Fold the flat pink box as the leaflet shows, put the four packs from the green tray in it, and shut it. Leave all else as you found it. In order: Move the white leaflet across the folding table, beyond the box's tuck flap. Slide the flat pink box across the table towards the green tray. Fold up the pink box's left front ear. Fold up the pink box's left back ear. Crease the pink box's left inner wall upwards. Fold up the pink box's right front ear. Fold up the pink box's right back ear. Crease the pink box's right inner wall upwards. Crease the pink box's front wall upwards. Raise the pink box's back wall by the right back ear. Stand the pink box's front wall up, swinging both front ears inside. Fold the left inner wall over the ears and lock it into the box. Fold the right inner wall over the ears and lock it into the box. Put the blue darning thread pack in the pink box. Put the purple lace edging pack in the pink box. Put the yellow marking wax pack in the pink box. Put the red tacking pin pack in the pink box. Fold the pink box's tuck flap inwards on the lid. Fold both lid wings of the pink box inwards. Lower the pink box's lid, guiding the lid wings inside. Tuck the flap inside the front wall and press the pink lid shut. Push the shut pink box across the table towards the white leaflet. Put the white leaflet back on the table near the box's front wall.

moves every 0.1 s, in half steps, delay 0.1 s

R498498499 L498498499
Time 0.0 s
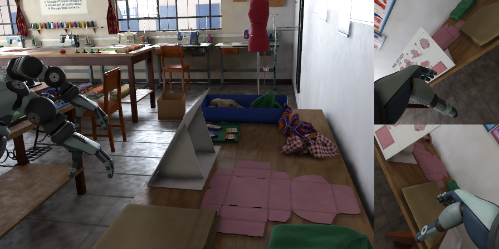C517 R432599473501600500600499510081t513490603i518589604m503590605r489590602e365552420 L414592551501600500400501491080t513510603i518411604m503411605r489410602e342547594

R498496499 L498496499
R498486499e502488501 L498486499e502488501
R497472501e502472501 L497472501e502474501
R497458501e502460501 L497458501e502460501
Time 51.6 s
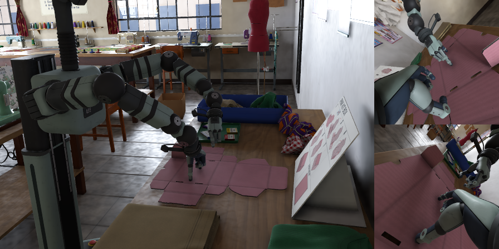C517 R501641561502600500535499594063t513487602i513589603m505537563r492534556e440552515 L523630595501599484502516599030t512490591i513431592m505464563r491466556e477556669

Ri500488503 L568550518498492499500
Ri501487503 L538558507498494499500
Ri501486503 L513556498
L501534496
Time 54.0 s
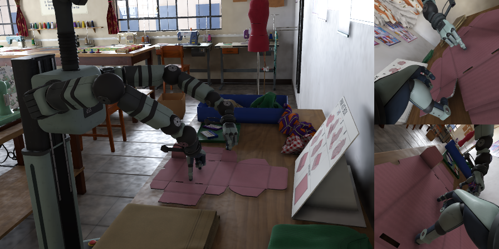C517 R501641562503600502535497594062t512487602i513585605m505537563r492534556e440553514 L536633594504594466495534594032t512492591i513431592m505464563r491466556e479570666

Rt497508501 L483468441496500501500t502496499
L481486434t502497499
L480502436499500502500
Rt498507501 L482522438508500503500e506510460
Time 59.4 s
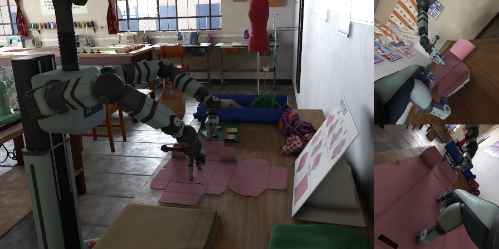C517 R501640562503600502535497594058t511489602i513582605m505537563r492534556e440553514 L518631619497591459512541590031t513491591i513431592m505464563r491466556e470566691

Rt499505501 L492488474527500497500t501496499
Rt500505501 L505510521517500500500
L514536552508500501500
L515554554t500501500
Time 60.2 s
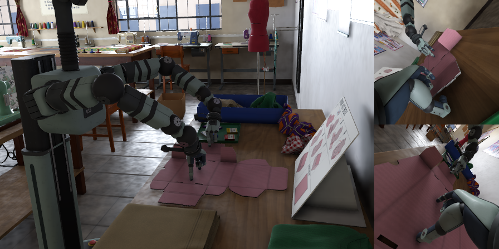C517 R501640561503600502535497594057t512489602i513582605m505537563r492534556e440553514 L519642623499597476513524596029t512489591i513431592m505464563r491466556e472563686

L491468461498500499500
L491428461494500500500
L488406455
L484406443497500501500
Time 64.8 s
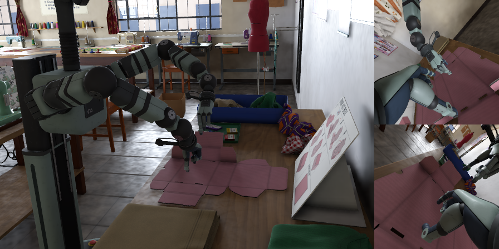C517 R495632556503600504535495594035t513506595i513571596m505537563r492534556e435547509 L510612587500599488516512598060t513510603i513411604m505464563r491466556e473542670

R399502432514500496500t500499500i500501499m500500499r499500500 L480566442516504497500e521530423
R403506434514500496500t500500498i500500497m501500500r499500500 L488578462509502499500
R405506434512500496500t500504498i501497500m500500499r500500499 L496584482
R433504457508500496500t500499499i500502500m500500501r501500500 L498560499500500500500
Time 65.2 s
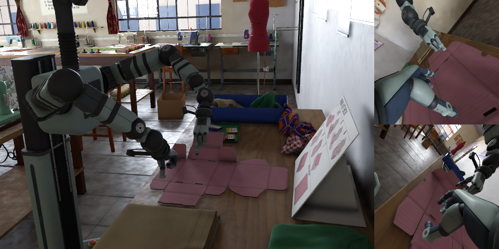C517 R475632542507599514535485593031t513509593i513569593m506536562r491534555e417545492 L506626576501600498518502598060t513510603i513411604m505464563r491466556e477546655

R469500485t500500499i500500499 L497526503
Rt501507498i501492496m500500499r500500499 L499502504501500498500
R501500503t501516496i502484494m500500497r500500497
Rt500500499i500501499m500500501r500500501
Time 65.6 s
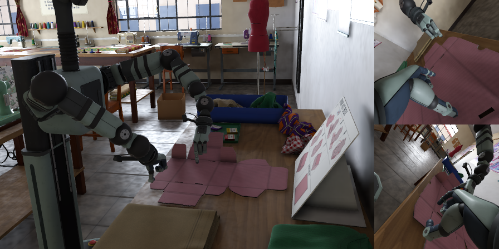C517 R468633539508598516534482592023t513514591i514564591m505537562r492534554e408545487 L506632576502600498518501598060t513510603i513411604m505464563r491466556e478551653

Rt499493500i499508501m500500502
Rr500500502
R497500503 L497496503
hold
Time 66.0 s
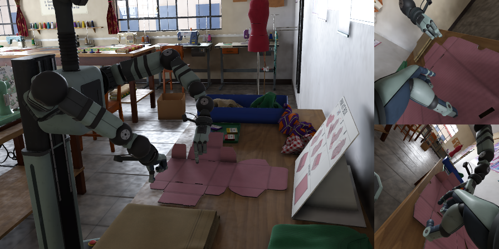C517 R469633538508598516535482592028t513511591i513568591m505537563r492534556e408545487 L506632576502600498518501598060t513510603i513411604m505464563r491466556e478550653

hold
R499498502
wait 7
R498524506 L500532500
R499548508499500502500 L500562500
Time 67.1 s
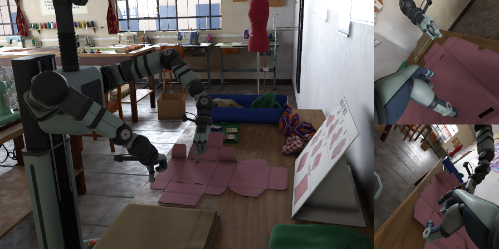C517 R469633539508598516535482592029t513510591i513568591m505537563r492534556e408545487 L506632576502600498518501598060t513510603i513411604m505464563r491466556e478550653

R502554507 L498568499499500502500
R501542504 L500546500
R497522501 L497524501
R497508501
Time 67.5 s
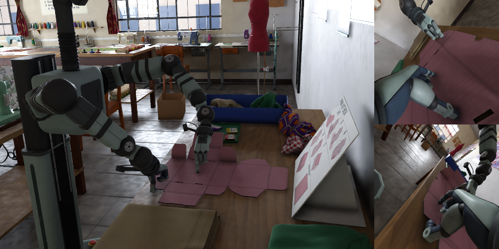C517 R469643540507598516535482592029t512511590i513568591m505537563r492534556e413550488 L506641575502600498518501598064t514514602i512411604m505464563r491466556e479556650

Rt501499500 L499522508t499495502
Lt499494502i501500500
Lt499493502
R502504507497500503500
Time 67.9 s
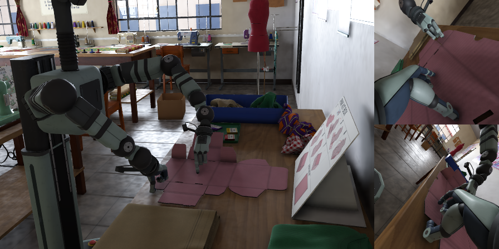C517 R469643540507599516535483592029t512511590i513568591m505537563r492534556e414551488 L506641575502600498518501598064t513514602i512410603m505464563r491466556e479557650

R504504512490500505500 Lt499492503
R505504517490500505500t501499500 Li501501501
R505502517 Lt499491503
R502494511509500499500 Li501502501
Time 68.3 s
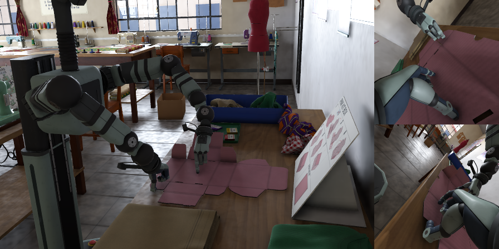C517 R469643541505599510535489593030t513510591i513568591m505537563r492534556e416549490 L506641575502600499518501598064t513513602i513410603m505464563r491466556e479557650

R499484508524500492500t501500500 Lt498490503
R501470509532500488500t501501500
R502456511530500487500t501502500 Lt498488503
R506450519525498490500t501503499
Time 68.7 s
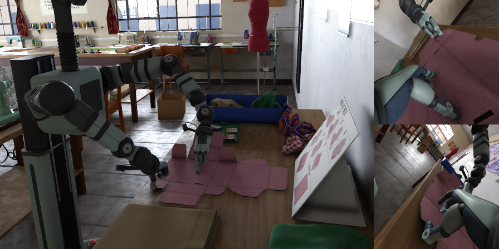C517 R470639543510596525534473590032t514507592i513568591m505537563r492534556e413552487 L507641575502600499518501598064t513514602i513411604m505464563r491466556e479557650

R508450531517498493500t500504499 Lt498487503
R512454543510500497500e496498499 Lt499486504
R515460552505500498500t498505499e507496505
R519476560t497505499e526494516 Lt502485504
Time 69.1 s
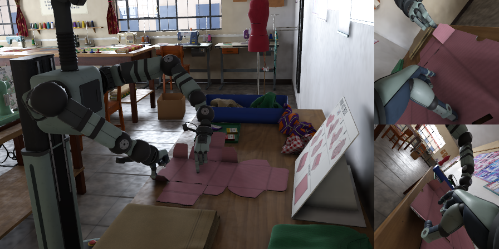C517 R471629548514593534533463587031t516509591i513568591m505537563r492534556e409552485 L507641576502600498518501598064t510514602i513411604m505464563r491466556e479557650

R520492564e539498522 Lt503485504
R518514562497500503500t497501499e548504528 Lt503484504
R518532557490500505500t497498500 Lt504484504
R516544550485500507500t497496500
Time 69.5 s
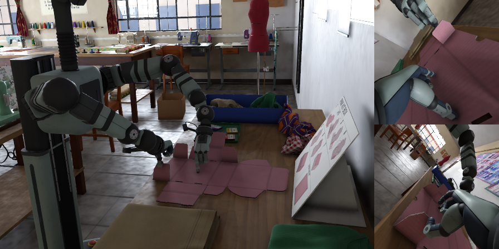C517 R474628560513594532533465588025t513514590i513568591m505537563r492534556e415550489 L507641576502600499518501598063t510513602i513411604m505464563r491466556e479557650

R513542547480500508500t498497500 Lt504483505
R508544537478500507500t499497500
R508546526478500507500 Lt504482505
R505536515483500507500t501498500
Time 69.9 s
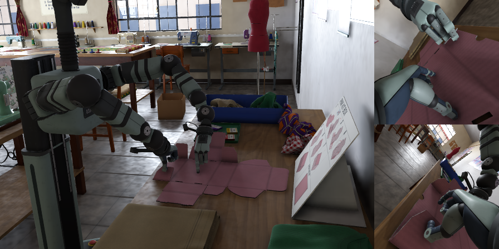C517 R477637568508598519534480592029t511511590i513568591m505537563r492534556e427550498 L507641576502600499518501598062t511512602i513410604m505464563r491466556e479557650

Rt502498500
R500476500 Lt504482505i499503501
R498434499
R511410487503502499500t501499500 Lt505482505
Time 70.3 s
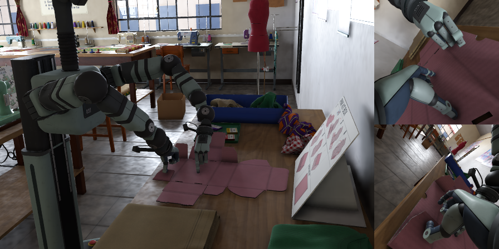C517 R477637569505599513535486593030t512509591i513568591m505537563r492534556e431549503 L507641576502600499518501598062t512512602i513410604m505464563r491466556e479557650

R527422467501504498500t501500500
R547456445500508500500 Lt505481504
R562492428502510501500t500501500e496518486
R567516420502512501500e505536485 Lt506481504
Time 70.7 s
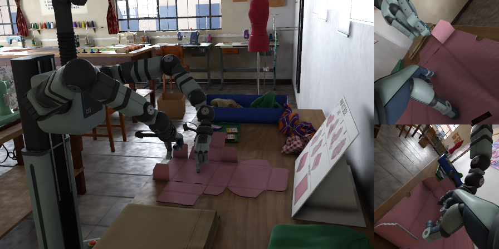C517 R484624562507599513538485591030t513509591i513568591m505537563r492534556e425540501 L507641576502600499518501598062t511512603i513410604m505464563r491466556e479557650

R569522418503512499500 Li500503501
R569520418501512498500 Lt506480504
R569520418501512498500
R569518420501512498500
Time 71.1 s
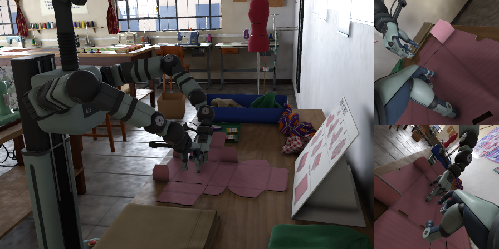C517 R498628545508599514546484587030t513510591i513568591m505537563r492534556e426547499 L507641576502600499519500598062t512512603i513410604m505464563r491466556e479556650

R569520420503512499500 Lt506480504i499504501
R563528429503512499500
R552544442500510500500 Lt506479504
R536554464
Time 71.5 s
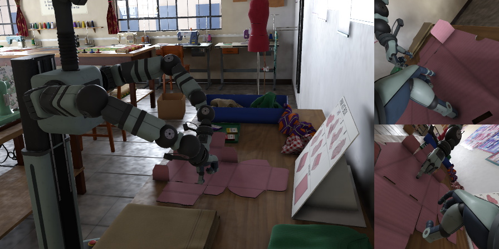C517 R512633529510598515553482583030t513510591i513568591m505537563r492534556e432558500 L507641576502600499519500598062t512512603i513410603m505464563r491466556e479556650

R517560487
R504544499 Li499505501
R499520502501502498500
hold
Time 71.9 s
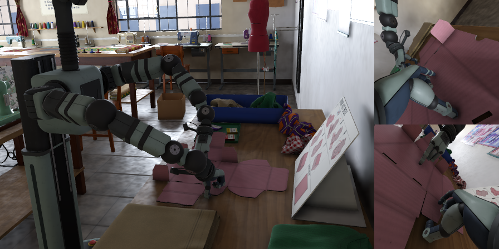C517 R516642526510598515554482582029t513510591i513568591m505537563r492534556e436569504 L507641576502600499519500598062t512512603i513410603m505464563r491466556e479556650

Lt507479505i500506502
Li500507502
Li500509503
Li501510503
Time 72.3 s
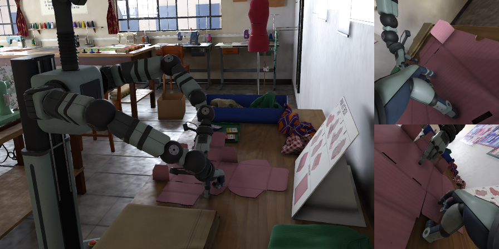C517 R515642526511598515554482582029t513510591i513568591m505537563r492534556e435569504 L507641576502600499519501598061t512511603i512411603m505464563r491466556e479556650

Li501511503
Li501512503
Lt507480504i500513503
Li500513503
R499506504497502503500t500499500 Li500514503
R500504513491506507500 Li500513503
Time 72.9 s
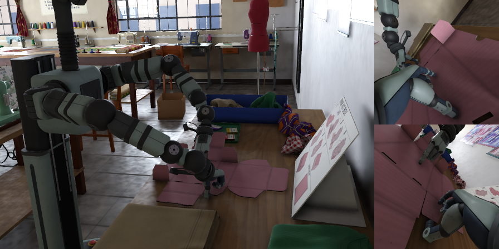C517 R516642526511598514555482582029t513510591i513568591m505537563r492534556e435569504 L507641576502600498519501598061t513512603i513412604m505464563r491466556e479557650

R500504517491506507500
R500502517
R499496510506502496500
R499484508519500488500
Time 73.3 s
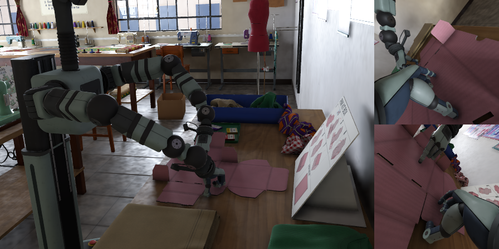C517 R516643528507599509558489581031t512509591i513568591m505537563r492534556e437566506 L507641576502600498519501598061t513512603i513413604m505464563r491466556e479557650

R499470508526500482500t503502499
R500458511526500480500 Lt506478504
R503452520523500483500t503503499
R508452531517498489500t503504499 Lt505479505
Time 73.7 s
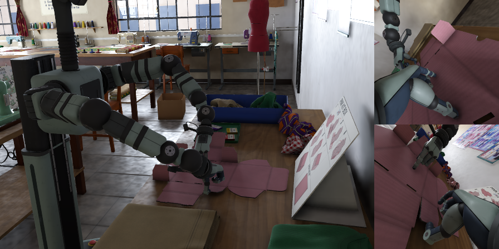C517 R516638529518596523556471578032t511508591i513568591m505537563r492534556e432568500 L507641575502600498519502598060t513512603i513414605m505464563r491466556e479557650

R514454545511498493500
R516464557t503504499 Lt505481504
R519478566
R519496566
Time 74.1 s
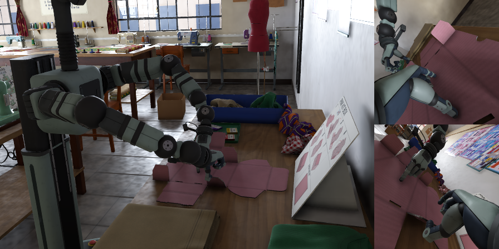C517 R518627535523592530553462575028t513511590i513568591m505537563r492534556e431565499 L507641575502600498519502598059t513511603i512415605m505464563r491466556e479557650

R518512562497500503500 Li501510502
R518528557491502507500t501498500e528510535 Lt505482504
R517536553486502510500t500498500
R514542545483500511500t500498500 Li501510502
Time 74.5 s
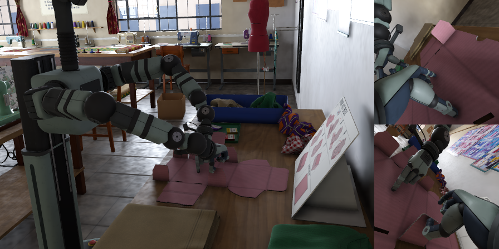C517 R522629548520594528554466577027t515513590i513568591m505537563r492534556e436564505 L507641575502600498519502598059t514511603i513415605m505464563r491466556e479557650

R511546536481500512500t499498500 Lt504482504
R508548526480500514500t499498500
R505538517485500512500t499498500
R504518508492500506500 Lt503483504
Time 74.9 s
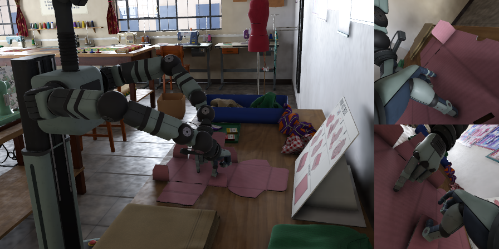C517 R524638555511598515557481580029t514511590i513568591m505537563r492534556e443566515 L507641576502600498519502598058t514510603i513415605m505464563r491466556e479557650

R502482501
R501440498t499499500
R491412488 Lt503484504
R474418472503496499500
